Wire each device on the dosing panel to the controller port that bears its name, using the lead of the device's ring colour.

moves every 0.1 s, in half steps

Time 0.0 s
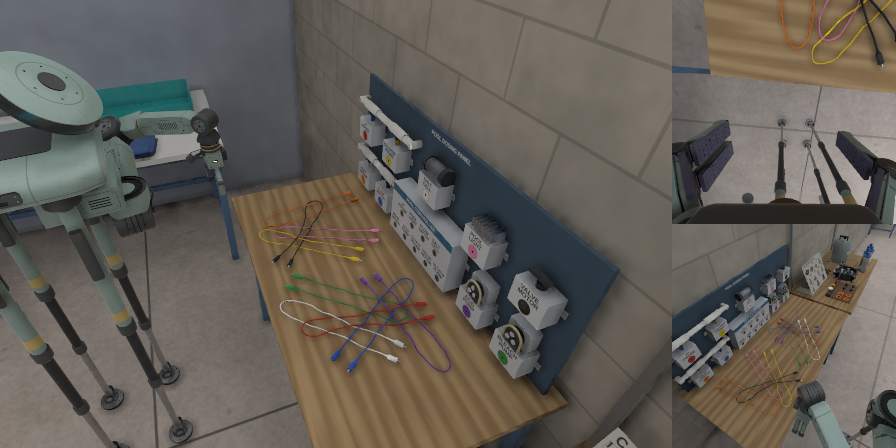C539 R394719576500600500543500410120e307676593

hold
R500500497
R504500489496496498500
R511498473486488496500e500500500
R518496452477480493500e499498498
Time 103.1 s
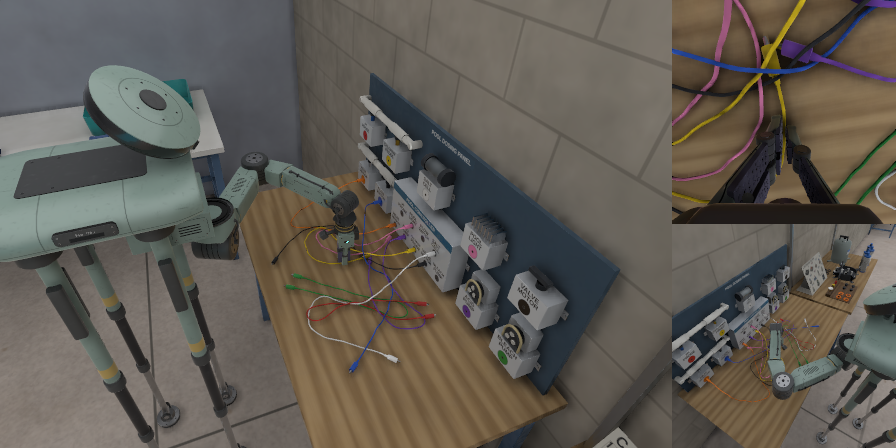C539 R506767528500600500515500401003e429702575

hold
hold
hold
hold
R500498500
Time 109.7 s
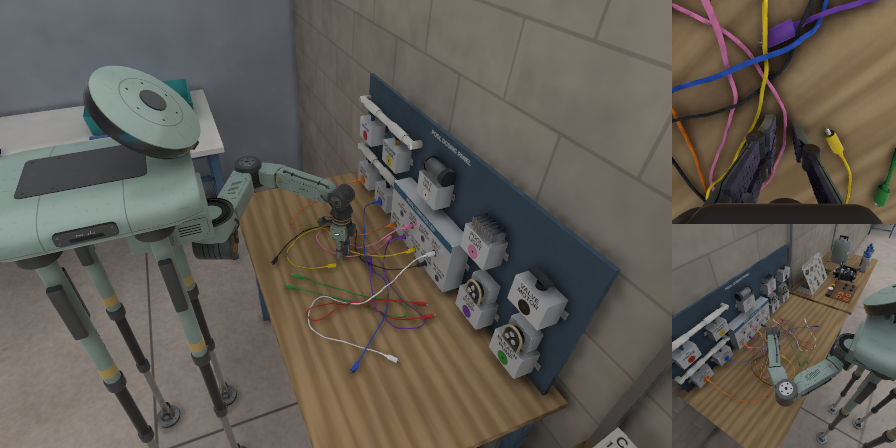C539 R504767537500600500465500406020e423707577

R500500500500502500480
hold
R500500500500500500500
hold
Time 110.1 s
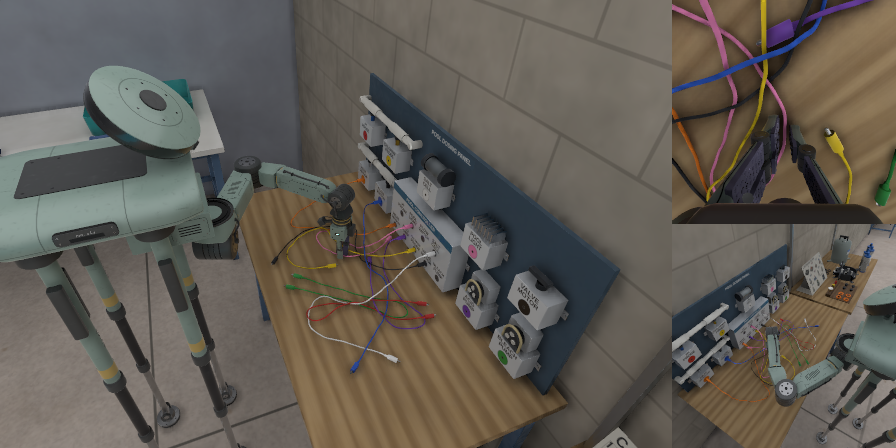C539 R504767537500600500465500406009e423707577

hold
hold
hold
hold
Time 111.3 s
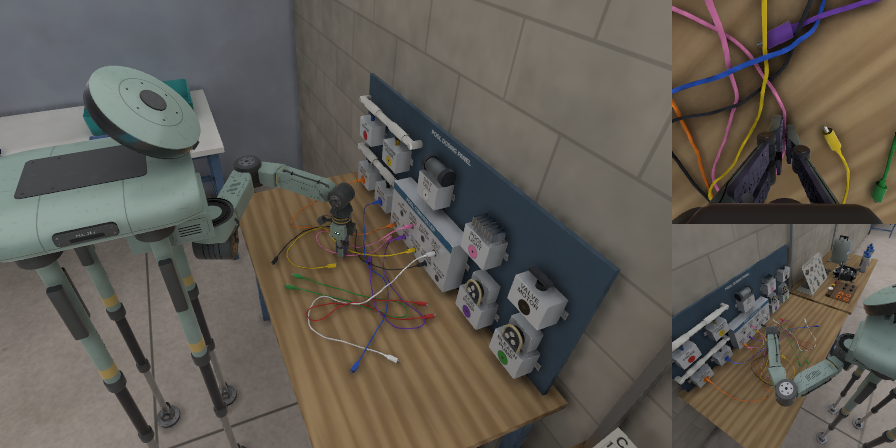C539 R504764536500600500465500406003e423706577

R490444500e490466500
R487420500
R484406500
R483402501
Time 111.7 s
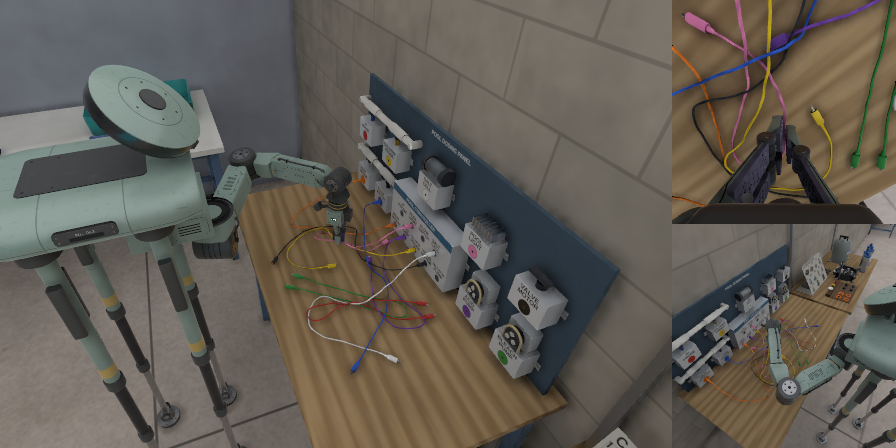C539 R501748536501600500465501406003e420698576

R480400503e485448494
R475400507e471428490
R465406518e456418484
R455416531498502501500e443442487
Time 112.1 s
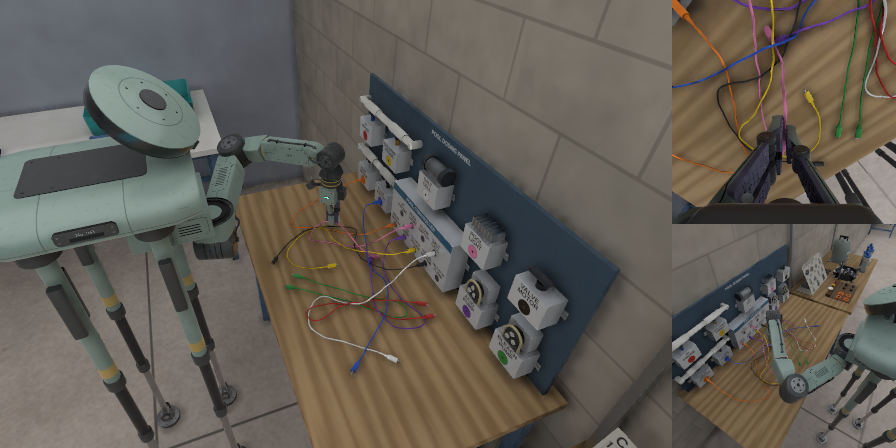C539 R496730538501600500465501406003e414685574

R444442545498510501500e433478493
R435466560500520500500e416482488
R427490569501528502500e406492486
R426508570501530502500e404492480
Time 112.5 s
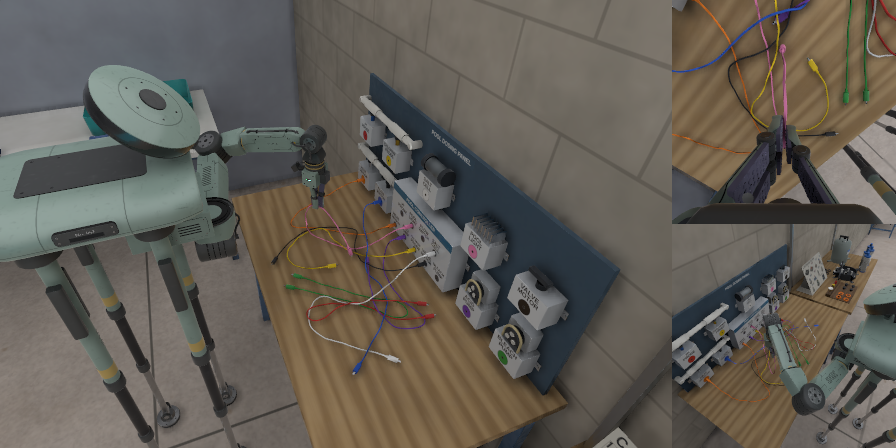C539 R481721551501600500451500413003e397680572

R431530568501526502500e414512482
R436544567501520502500e423532487
R444556561500514500500e437550492
R450566556500512500500e444552491
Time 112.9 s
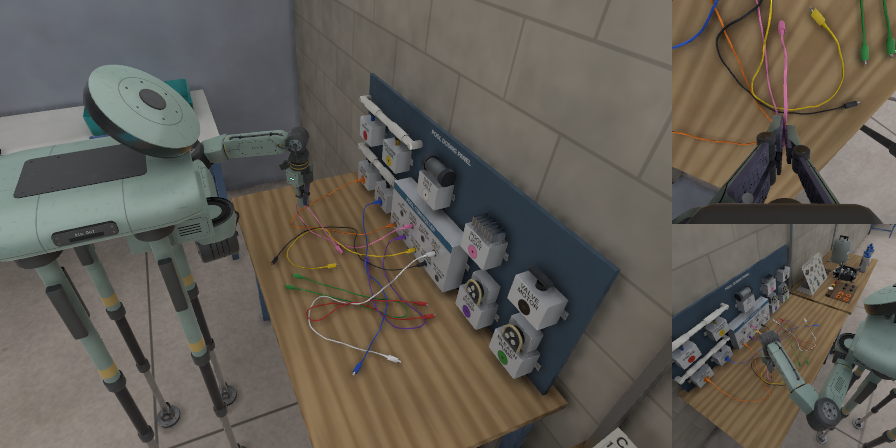C539 R468731565501600500439500420003e380687569

R455574552501512502500e451554490
R459576548501510502500e458552490
R461580544501506502500e463552489
R463584543502504499500e462548484
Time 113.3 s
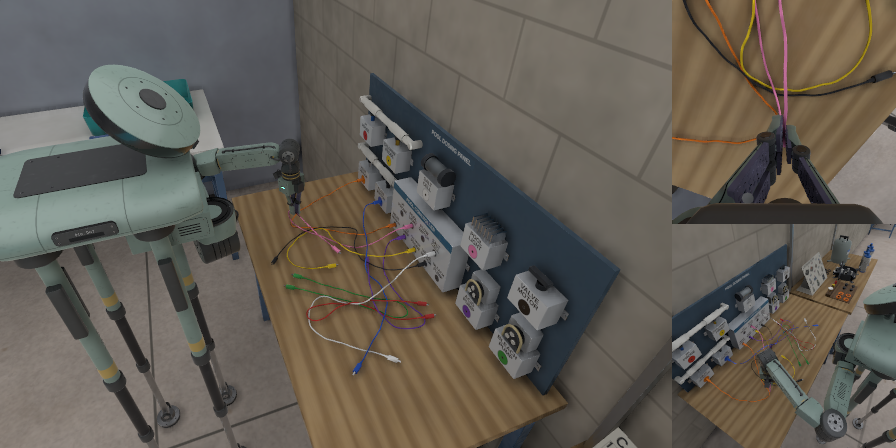C539 R459748575500600499434499424003e371698567

R466582538502504499500e463544483
R468580536e470542485
R473568530
R478554523
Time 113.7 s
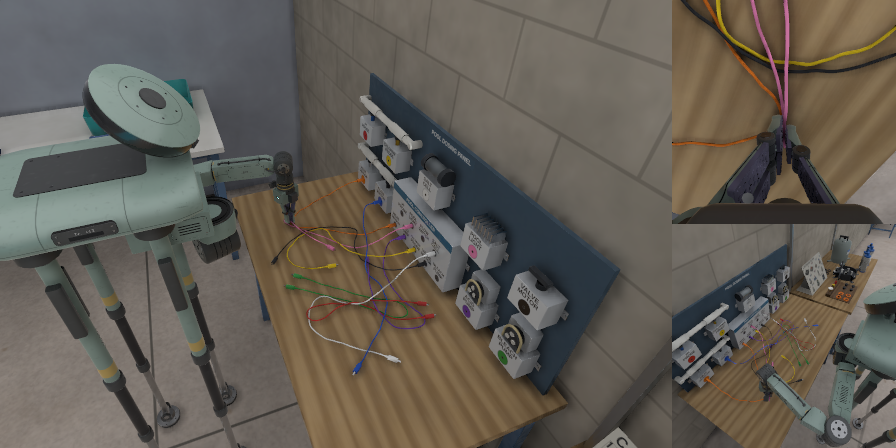C539 R453764582500600500433500425003e365707564

R484538515
R489522509
R494512505
hold
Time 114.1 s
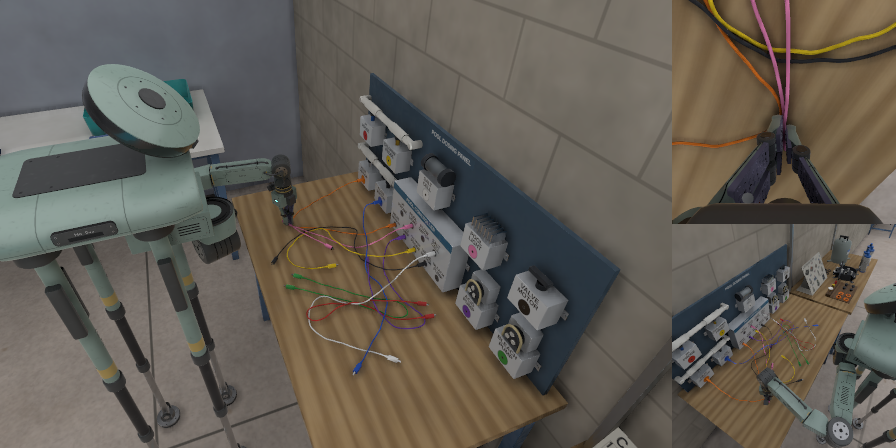C539 R451766583502600500433501426003e363710562

hold
hold
R495512504501498504527
hold
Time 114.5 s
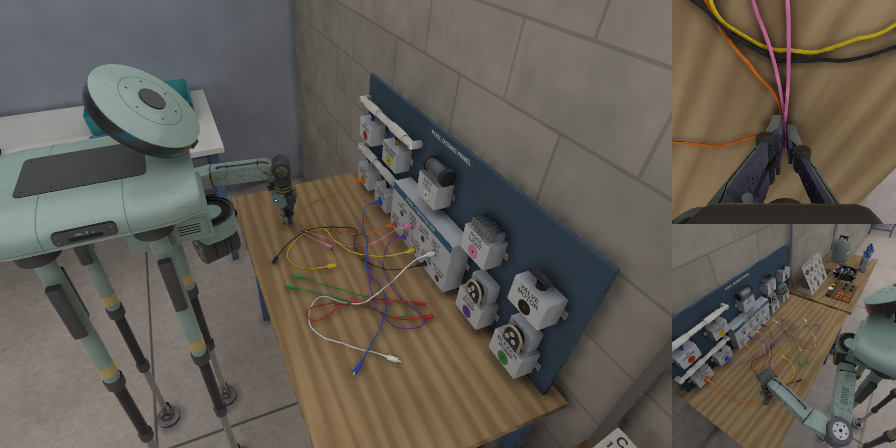C539 R451766583501600500433501426005e363710562

hold
hold
hold
hold
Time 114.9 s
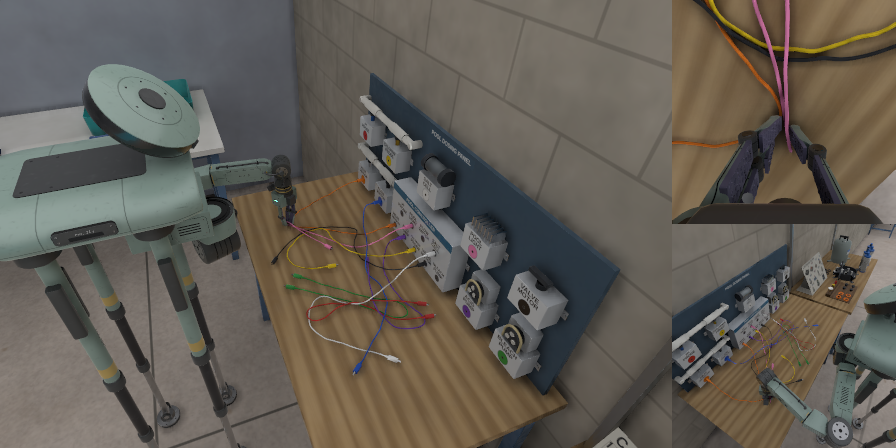C539 R451767583501600500433501426025e363710563

R497500500
R500486497
R514464479
R534440452500500500500e523464515
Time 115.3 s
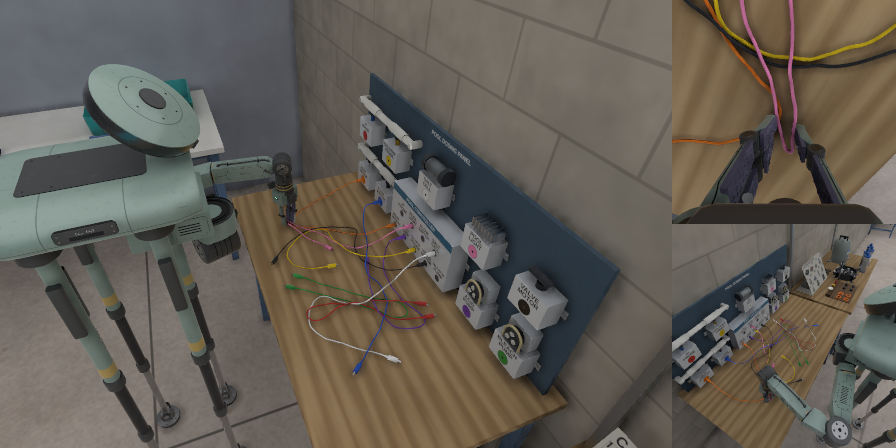C539 R453762580500600500434500425028e364708563

R546436427500498500500e535458521
R554446411500496500500e546462525
R555460399500490500500e557468526
R556468391498480501500e564468528
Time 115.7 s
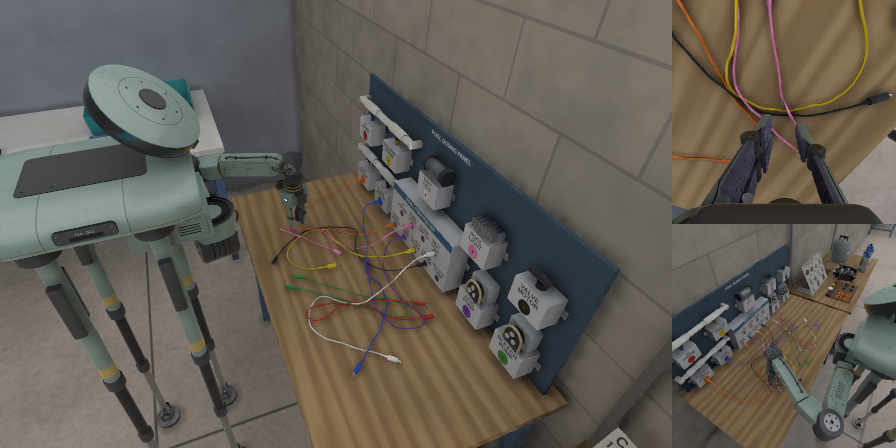C539 R464751562500600501438501422030e373700568

R555476386497470500500e571470528
R552480386499466498500e581466524
R550486383499464498500e589460521
R547490383497464500500e598460516
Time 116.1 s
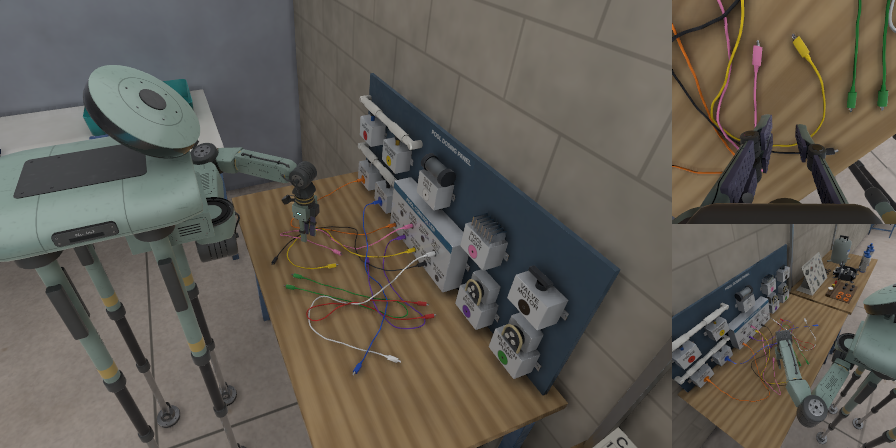C539 R473747541500600501455501410030e389692573

R545494384497464500500e607462512
R546496381497464500500e616458504
R543498378499464498500
R538500382499466498500
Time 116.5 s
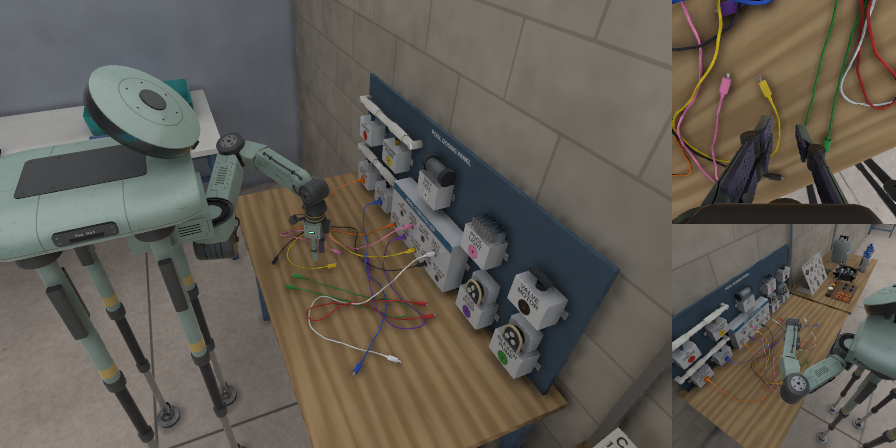C539 R483746513500600501482501402030e413683574

R536504379499466498500e630458473
R535506377497464500500e638476464
R532510377497462500500e638500461
R527514378497462500500e635500448
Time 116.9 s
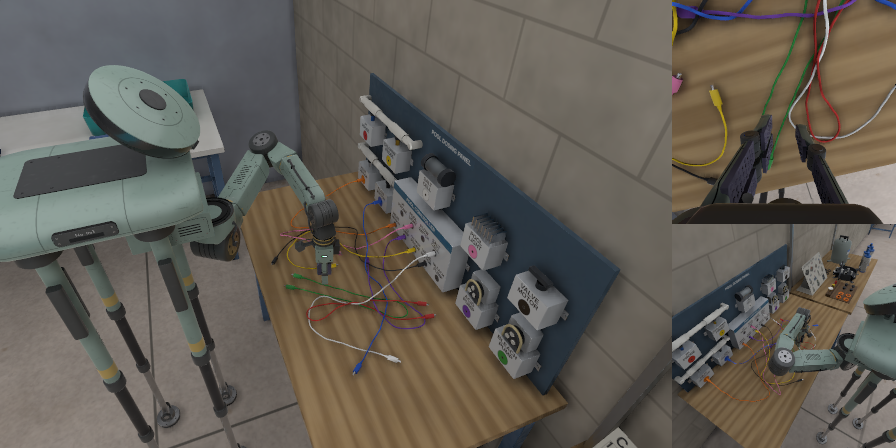C539 R490748488500600501509501400030e442678567

R522518384499464498500e626510442
R517520394499466498500e615524438
R511524414499474498500
R504524448
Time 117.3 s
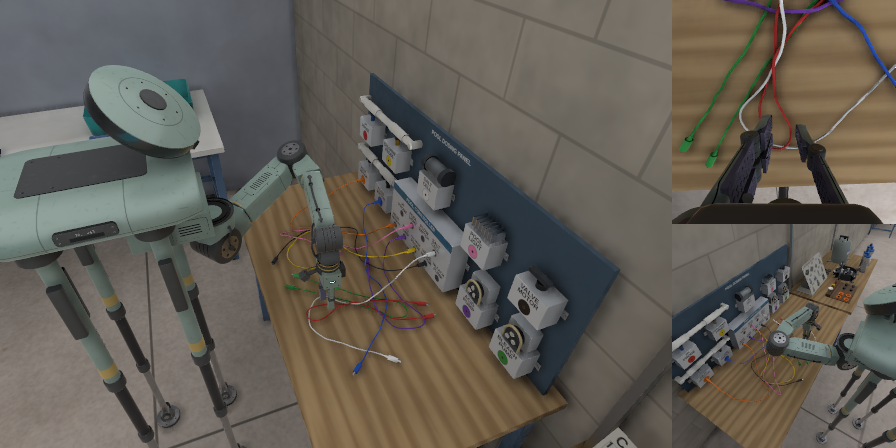C539 R493753468500600501529501404030e466680554

R501516473497496500500
R499508493
hold
hold
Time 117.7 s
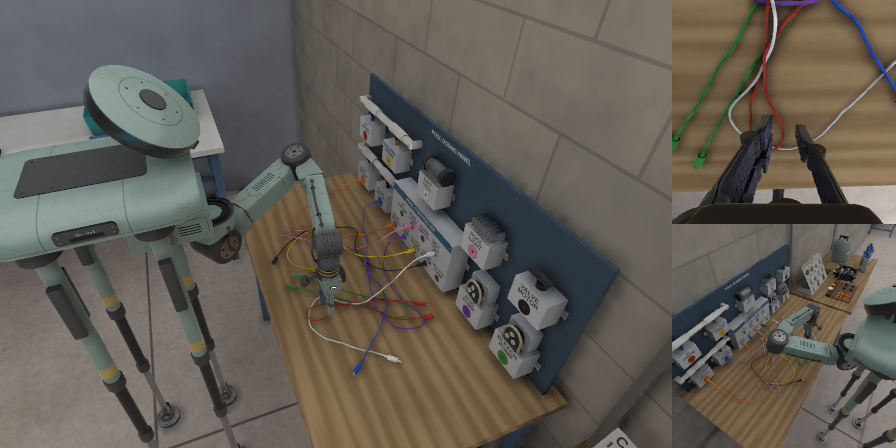C539 R493754466500600500530500405030e469681552

hold
R489510499500490500490
R478522498500480500500
R478536498500478500500
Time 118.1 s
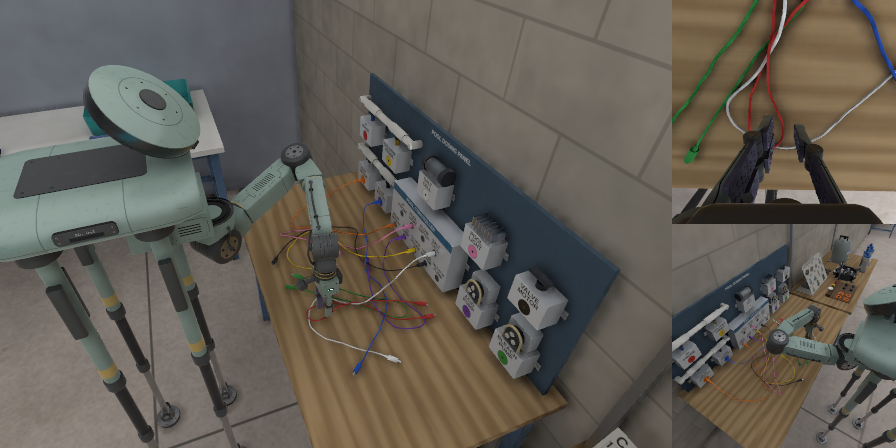C539 R490757466500600500538500408022e469682552

R484544500500482500500
R492542499500488500500
R497534500
R500524500e505504496
